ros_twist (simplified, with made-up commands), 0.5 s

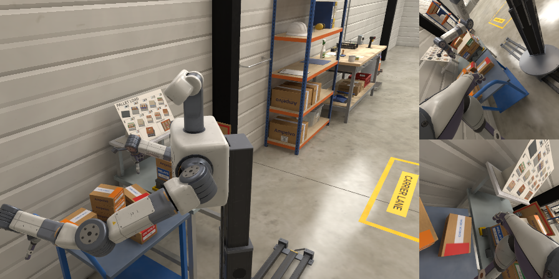R 300 -611 266, -13 1 -99, 3 -100 -2, 96, tips 14 -27 114, 21 122 114, 4 122 115, -13 122 112, -29 118 91. L 607 58 329, 10 -8 -99, 72 70 2, 96, tips 15 28 114, 21 -121 114, 4 -122 115, -13 -122 112, -28 -118 91. Base. Camera 185 1130 1202, -15 -90 -41, -99 17 -1

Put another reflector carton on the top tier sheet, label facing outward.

right_twist: {linear: {x: 0.220, y: 0.140, z: -0.055}, angular: {x: -0.01, y: 0.01, z: 0.57}}
right_gripper: {position: 0.096}
right_thumb: {thumb_x: 0.000, thumb_y: 0.000, thumb_z: 0.000}
right_index: {index_x: 0.000, index_y: 0.000, index_z: 0.000}
right_middle: {middle_x: 0.000, middle_y: 0.000, middle_z: 0.000}
right_ring: {ring_x: 0.000, ring_y: 0.000, ring_z: 0.000}
right_little: {little_x: 0.000, little_y: 0.000, little_z: 0.000}
left_twist: {linear: {x: 0.000, y: 0.000, z: 0.000}, angular: {x: 0.00, y: 0.00, z: 0.00}}
left_gripper: {position: 0.096}
left_thumb: {thumb_x: 0.000, thumb_y: 0.000, thumb_z: 0.000}
left_index: {index_x: 0.000, index_y: 0.000, index_z: 0.000}
left_middle: {middle_x: 0.000, middle_y: 0.000, middle_z: 0.000}
left_ring: {ring_x: 0.000, ring_y: 0.000, ring_z: 0.000}
left_little: {little_x: 0.000, little_y: 0.000, little_z: 0.000}
cmd_vel: {linear: {x: 0.000, y: 0.000}, angular: {z: 0.000}}
